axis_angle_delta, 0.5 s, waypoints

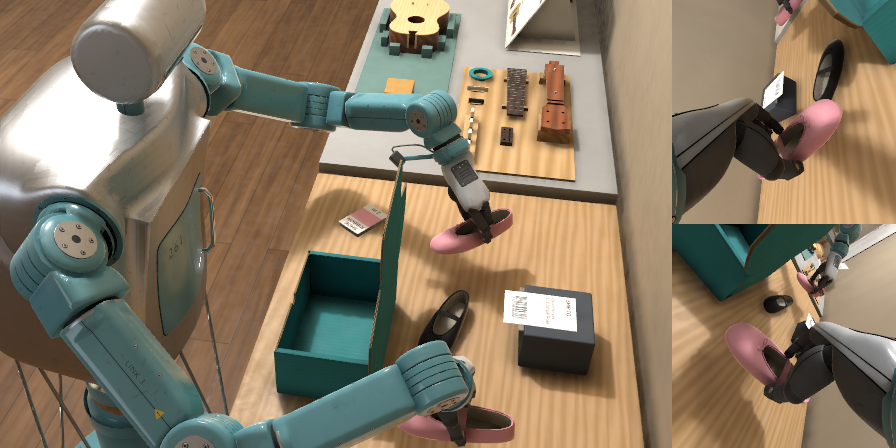R 611 -196 879, 29 -1 -96, 4 100 0, 28, tips 15 17 124, 15 74 125, 6 45 63. L 608 235 874, 28 13 -95, -56 82 -5, 28, tips 15 -16 124, 15 -74 125, 6 -45 63. Base. Camera 580 -946 1801, -15 77 -62, 98 19 0

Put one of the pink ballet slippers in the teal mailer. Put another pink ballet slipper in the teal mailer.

right position: -0.1 -0.1 12.7; rotation: -0.99 -0.11 0.11 0.3; gripper: 1.2; thumb: 0.0 1.7 -0.3; index: 0.3 -1.7 -0.4; middle: 0.0 0.0 0.0
left position: -1.5 0.2 13.1; rotation: -0.08 -0.17 0.98 9.8; gripper: 1.4; thumb: 0.1 -1.7 -0.3; index: 0.3 1.7 -0.4; middle: 0.0 0.0 0.0
base: 0.0 0.0 0.0
